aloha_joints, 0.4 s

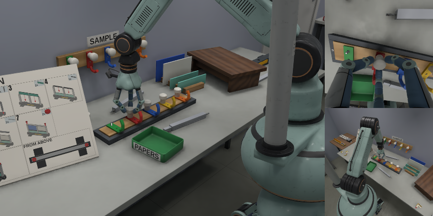R joints -19 42 96 -5 36 130, 478 175 70, -1 -1 -100, -29 -96 1, 30, tips 0 -22 146, 21 13 147, -21 12 146. Torso joints 279. Base. Camera -363 905 662, 60 -65 -47, -72 -69 4
[-0.336, 0.725, 1.680, -0.081, 0.624, 2.261, 0.21, 0.000, -0.022, 0.146, 0.021, 0.013, 0.147, -0.021, 0.012, 0.146, 0.279, 0.000, 0.000, 0.000]

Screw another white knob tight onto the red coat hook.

[-0.335, 0.719, 1.685, -0.079, 0.620, 1.601, 0.26, 0.000, -0.026, 0.146, 0.024, 0.014, 0.147, -0.022, 0.013, 0.146, 0.279, 0.000, 0.000, 0.000]
